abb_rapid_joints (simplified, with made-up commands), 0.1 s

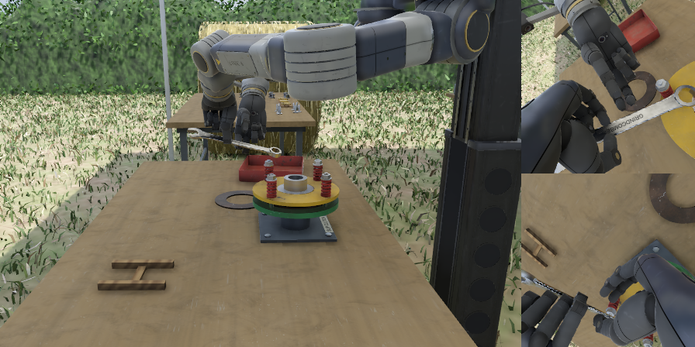R joints 59 67 -91 108 92 -60 129, 429 -38 214, 2 98 -18, 15 -19 -97, 24, tips 15 27 124, 21 66 125, 4 66 126, -9 38 59, -21 38 55. L joints 32 82 -89 88 109 -58 -42, 462 0 208, 0 -7 -100, 0 100 -7, 5, tips 17 -32 107, 18 -59 108, 6 -45 62, -10 -43 56, -22 -42 51. Torso joints 641. Base. Camera 421 985 424, -3 -96 -28, -100 3 -1
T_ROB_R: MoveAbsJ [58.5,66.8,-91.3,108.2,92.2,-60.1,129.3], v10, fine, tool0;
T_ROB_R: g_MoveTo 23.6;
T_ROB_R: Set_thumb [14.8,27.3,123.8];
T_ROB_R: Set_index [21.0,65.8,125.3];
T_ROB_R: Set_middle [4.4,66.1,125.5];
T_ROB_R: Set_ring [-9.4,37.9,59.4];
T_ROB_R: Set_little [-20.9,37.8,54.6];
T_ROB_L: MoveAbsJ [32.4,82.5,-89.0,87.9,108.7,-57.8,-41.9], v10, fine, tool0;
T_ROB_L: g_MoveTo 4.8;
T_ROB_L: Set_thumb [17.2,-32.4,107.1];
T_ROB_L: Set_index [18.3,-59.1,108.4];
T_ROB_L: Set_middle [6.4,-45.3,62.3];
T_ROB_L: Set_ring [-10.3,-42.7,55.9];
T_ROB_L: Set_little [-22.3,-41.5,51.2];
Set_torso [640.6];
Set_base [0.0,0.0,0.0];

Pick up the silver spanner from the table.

T_ROB_R: MoveAbsJ [56.2,69.4,-92.3,111.8,83.9,-58.1,136.1], v150, fine, tool0;
T_ROB_R: g_MoveTo 23.4;
T_ROB_R: Set_thumb [14.7,27.3,123.8];
T_ROB_R: Set_index [20.5,65.8,125.2];
T_ROB_R: Set_middle [4.4,66.0,125.6];
T_ROB_R: Set_ring [-9.6,37.9,59.2];
T_ROB_R: Set_little [-20.5,37.8,54.7];
T_ROB_L: g_MoveTo 0.0;
T_ROB_L: Set_thumb [18.6,-40.4,102.1];
T_ROB_L: Set_index [19.5,-51.8,105.1];
T_ROB_L: Set_middle [6.4,-45.4,62.2];
T_ROB_L: Set_ring [-10.4,-42.9,55.5];
T_ROB_L: Set_little [-21.6,-41.5,52.1];
Set_base [-0.2,0.0,0.0];
